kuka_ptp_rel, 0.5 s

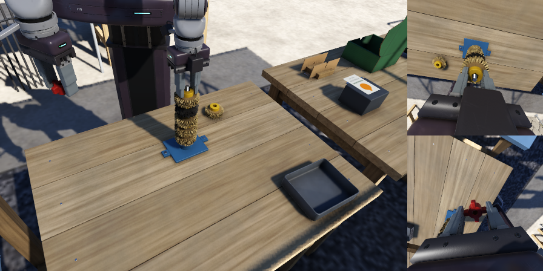R joints -17 17 32 103 1 28 -135, 393 -84 1051, 0 0 -100, -47 -88 0, 49. L joints 2 14 43 119 3 4 24, 309 198 991, 1 0 -100, 49 -87 1, 33. Torso joints 847. Base. Camera 900 192 1414, -70 7 -71, 3 100 7

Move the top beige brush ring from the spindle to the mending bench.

R: PTP_REL {A1 -0.03, A2 -0.09, A3 0.03, A4 0.10, A5 -0.02, A6 -0.06, A7 0.04}
R: GRIP(39.9)
L: PTP_REL {A1 0.53, A2 -6.62, A3 -4.57, A4 4.32, A5 -1.64, A6 6.84, A7 1.12}
L: GRIP(24.0)
